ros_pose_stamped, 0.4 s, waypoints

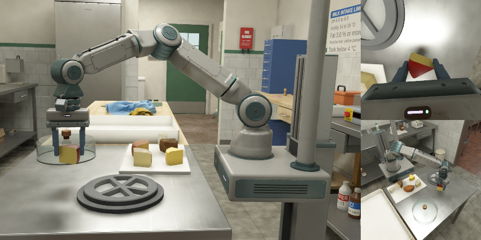R 632 211 85, 0 0 -100, 99 17 0, 57. Camera 356 1150 345, -4 -98 -17, -100 3 3
pose: {position: {x: 0.6320, y: 0.2111, z: 0.0846}, orientation: {x: 0.645, y: 0.764, z: 0.001, w: 0.003}}
gripper: {position: 0.0572}

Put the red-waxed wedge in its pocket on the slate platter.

pose: {position: {x: 0.5455, y: 0.2475, z: 0.0860}, orientation: {x: 0.252, y: 0.968, z: -0.001, w: 0.001}}
gripper: {position: 0.0550}
